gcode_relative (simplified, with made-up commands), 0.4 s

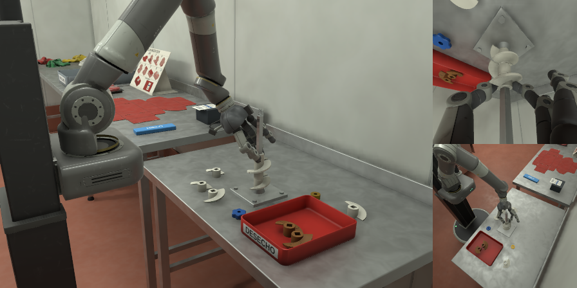R 586 34 150, 40 -39 -83, 76 65 6, 27, tips 0 -26 176, 30 96 176, 0 24 178, -30 94 176. Camera -141 -956 610, 47 82 -33, 86 -50 -1

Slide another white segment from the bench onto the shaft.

G91 G1 X0.0 Y0.0 Z0.0 A0.0 B0.0 C0.0 S43.2
M100 (thumb) 0.0 -10.3 0.5
M100 (index) 0.0 12.2 -6.7
M100 (middle) 0.0 10.6 0.6
M100 (ring) 0.0 13.9 -6.9
